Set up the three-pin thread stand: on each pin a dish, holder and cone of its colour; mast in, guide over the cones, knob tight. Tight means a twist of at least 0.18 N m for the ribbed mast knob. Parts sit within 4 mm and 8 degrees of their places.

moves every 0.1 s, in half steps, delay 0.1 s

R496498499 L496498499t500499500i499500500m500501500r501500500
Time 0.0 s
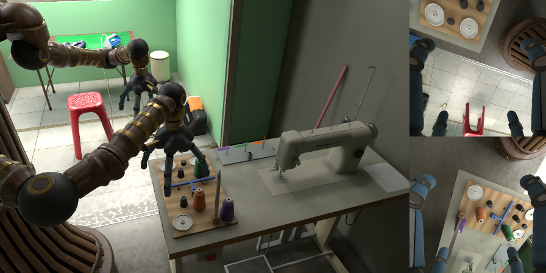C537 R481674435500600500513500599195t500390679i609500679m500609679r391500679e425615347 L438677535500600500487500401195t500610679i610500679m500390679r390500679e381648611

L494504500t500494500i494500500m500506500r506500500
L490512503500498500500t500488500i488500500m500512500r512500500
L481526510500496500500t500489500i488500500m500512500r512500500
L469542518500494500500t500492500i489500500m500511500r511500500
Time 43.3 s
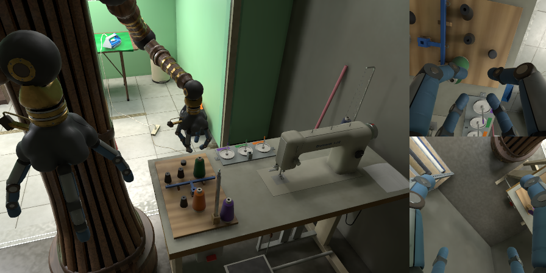C537 R438614352500600500590500544195t500390679i609500679m500609679r391500679e335555349 L490714515500600500407500538059t500539679i539500678m500461679r461500679e433618599

L443546443500520500500e523528475
L465542458500510500500e516530472
L486532475
L495516491
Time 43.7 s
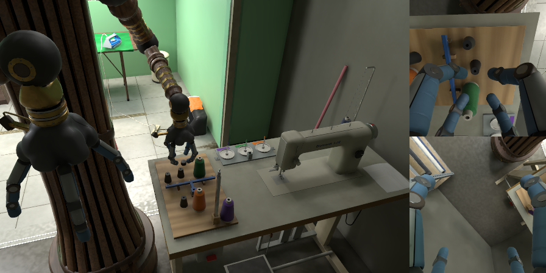C537 R438614352500600500590500544195t500390679i609500679m500609679r391500679e335555349 L480723504500600500413500549059t500539679i540500678m500461679r461500679e436623594

hold
hold
hold
L500510500t500498500i498500500m500502500r502500500
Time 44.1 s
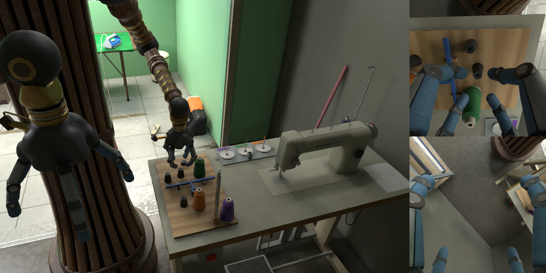C537 R438614352500600500590500544195t500390679i609500679m500609679r391500679e335555349 L480724504500600500413500549059t500539679i540500678m500461679r461500679e436623594

L500524500t500495500i496500500m500504500r504500500
L498540499500502500500m500504500r504500500
L497552501t500495500i496500500m500505500r504500500
L497548501t500495500i496500500m500505500r504500500
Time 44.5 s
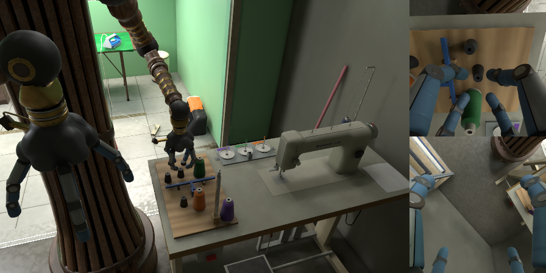C537 R438614352500600500590500544195t500390679i609500679m500609679r391500679e335555349 L480733504500600500413500550049t500534679i536500678m500465679r465500679e436626591

L497536501t500495500i496500500m500505500r504500500e507510488
L497524501t500495500i496500500m500505500r504500500
L497514501t500495500i496500500m500505500r504500500
Lt500495500i496500500m500505500r504500500
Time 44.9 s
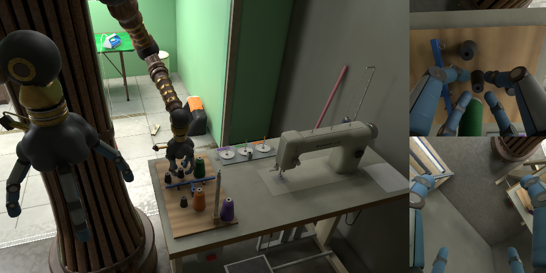C537 R438614352500600500590500544195t500390679i609500679m500609679r391500679e335555349 L480739504500600500413500550038t500528679i532500679m500470679r469500679e437627589

L497500501t500495500i496500500m500505500r505500500
Lt500495500i496500500m500505500r505500500
Lt500495500i496500500m500505500r505500500
Lt500495500i496500500m500505500r505500500
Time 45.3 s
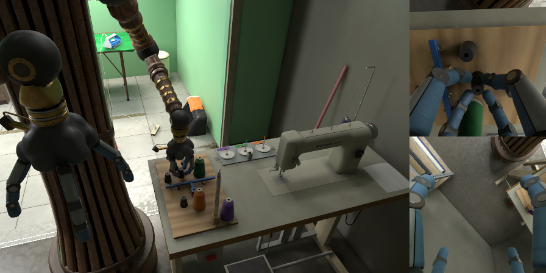C537 R438614352500600500590500544195t500390679i609500679m500609679r391500679e335555349 L480739504500600500413500550025t500521679i526500679m500476679r475500679e437627589

Lt500495500i495500500m500505500r505500500
Lt500500499i495500500m500501500r505500500
Lt500501499i495500500r505500500
Li495500500r503500500
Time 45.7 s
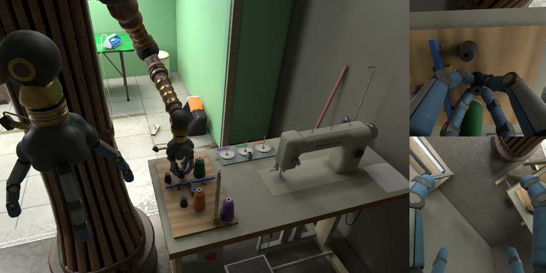C537 R438614352500600500590500544195t500390679i609500679m500609679r391500679e335555349 L480739504500600500413500550022t500520679i522500679m500478680r479500679e437627589

Lt500496499i496500498m500507497r504500498
Lt500491496i489500493m500514493r512500493
Lt500486493i482500488m500521488r520500488
Lt500486492i480499488m500522487r521500487
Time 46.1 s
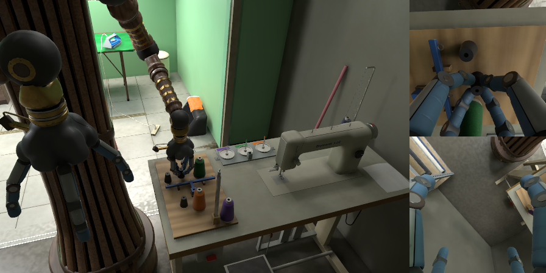C537 R438614352500600500590500544195t500390679i609500679m500609679r391500679e335555349 L480739504500600500413500550019t500518678i520501678m500479679r481500679e437627589

Li481499489m500521488r520500488
hold
hold
L497490501
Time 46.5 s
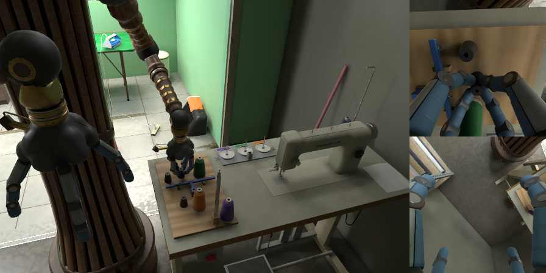C537 R438614352500600500590500544195t500390679i609500679m500609679r391500679e335555349 L480739504500600500413500550019t500518678i520500678m500480679r481500678e437627589

L497476501
L501454503
L505434509
L518418520e509472527
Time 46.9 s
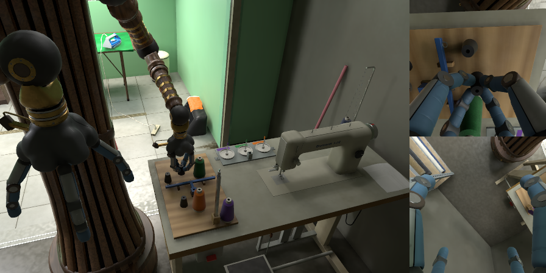C537 R438614352500600500590500544195t500390679i609500679m500609679r391500679e335555349 L481730504500600500413500550019t500518678i520500678m500480679r481500678e436624592

L533412530e516466530
L551422544e519464529
L565438554e503478519
L576458558e490496504
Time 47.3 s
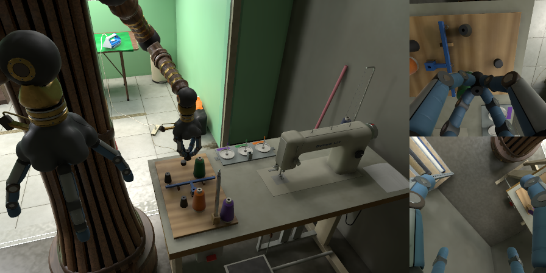C537 R438614352500600500590500544195t500390679i609500679m500609679r391500679e335555349 L492713513500600500413500550019t500518678i520500678m500480679r481500678e437617599

L583472561t500486492i482499490e499502497
L589484559e500516485
L589492557e512520481
L590498555
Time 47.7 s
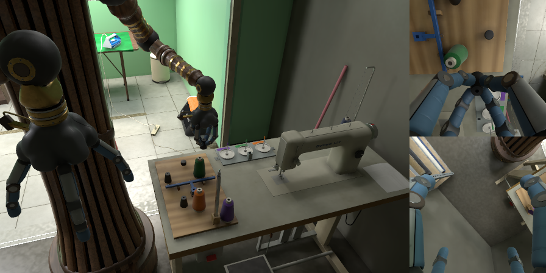C537 R438614352500600500590500544195t500390679i609500679m500609679r391500679e334555349 L511709526499600499413500550019t500518678i520500678m500479679r481500678e437619597

L593502554
L593504552
L593506548
L594508546e565490489
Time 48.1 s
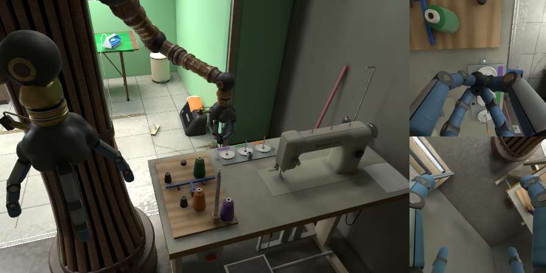C537 R438614352500600500590500544195t500390679i609500679m500609679r391500679e334555349 L535711538499600499413499550019t500518678i520500678m500479679r481500678e448619596

L594508546
L596508546
L596508545
L597508543
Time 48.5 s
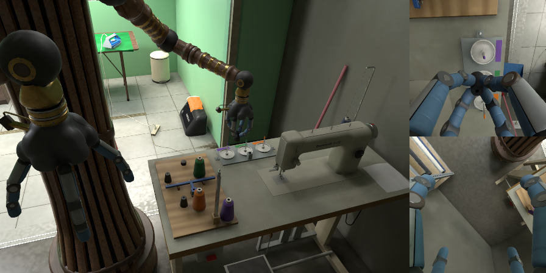C537 R438614352500600500590500544195t500390679i609500679m500609679r391500679e334555349 L553713547499600499413499550019t500518678i520500678m500479679r481500678e463616592

L598508541
L595506542
L595504542i483499491m500522488r519500489
L587504541
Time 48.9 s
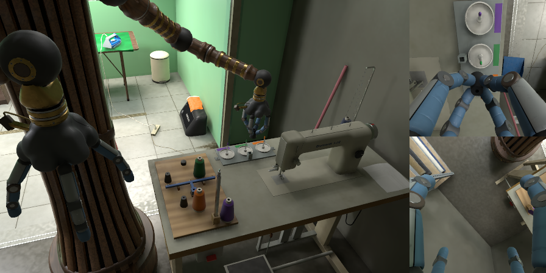C537 R438614352500600500590500544195t500390679i609500679m500609679r391500679e334555349 L578715557499600499413499550019t500518678i520500678m500479679r481500678e481612585

L576504537
L550506526
L526508515
L507506509
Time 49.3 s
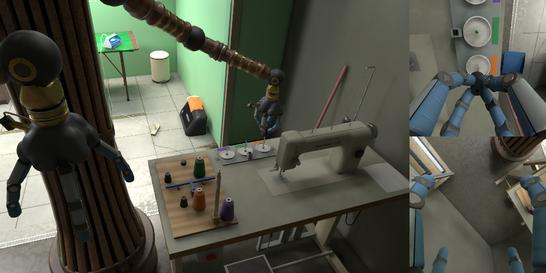C537 R438614352500600500590500544195t500390679i609500679m500609679r391500679e334555349 L587717561499600499413499550019t500518678i520500678m500479679r481500678e491609579

hold
hold
hold
L496506500
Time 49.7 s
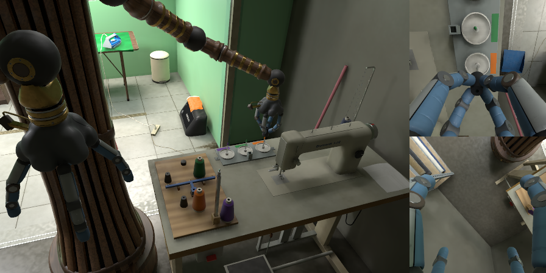C537 R438614352500600500590500544195t500390679i609500679m500609679r391500679e334555349 L588717562500600500413500550019t500518678i520500678m500479679r481500678e491609579

L496514500501500498500
L496520500
L497524501
L497538501
